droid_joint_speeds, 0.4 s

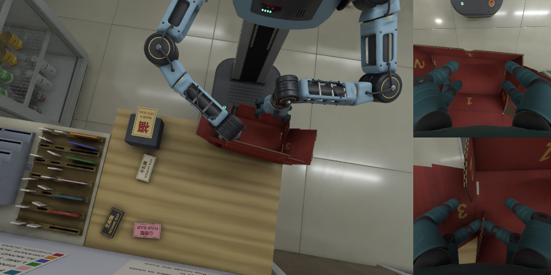R joints 74 28 -92 85 88 -85 -27, 446 -97 895, -23 3 -97, 13 99 0, 69, tips 19 -43 129, 19 42 129, -19 7 123, -19 -7 123. L joints 60 26 -73 112 65 -102 -12, 380 40 955, 2 0 -100, 2 100 0, 70, tips 19 43 129, 19 -43 130, -19 -42 130, -19 43 129. Torso joints 757. Base. Camera 714 -137 1919, -21 -4 -98, -16 99 0

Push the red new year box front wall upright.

[0.00, 0.00, 0.00, 0.00, 0.00, 0.00, 0.00, 0.38, 0.000, 0.000, 0.000, 0.000, 0.000, 0.000, 0.000, 0.000, 0.000, 0.000, 0.000, 0.000, 0.07, 0.03, -0.37, 0.32, -0.02, 0.16, 0.59, 0.37, 0.000, 0.000, 0.000, 0.000, 0.000, 0.000, 0.000, 0.000, 0.000, 0.000, 0.000, 0.000, -0.003, 0.000, 0.000, 0.000]
